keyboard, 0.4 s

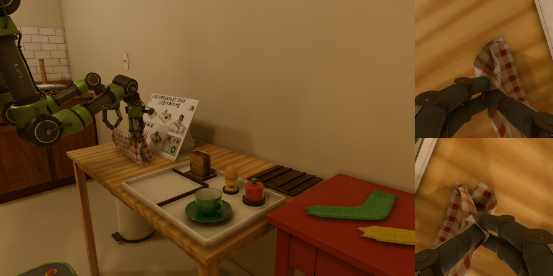R -302 313 1170, 0 100 0, -23 0 -97, 0, tips 0 -8 146, 12 4 146, -12 3 147. L -479 312 1373, 0 100 0, 99 0 16, 0, tips 0 9 145, 12 -2 146, -12 -1 146. Base. Camera 1201, 0 27 96, 100 2 0

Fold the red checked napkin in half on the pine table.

R> a46 f47 s40 L> a45 f47 s40
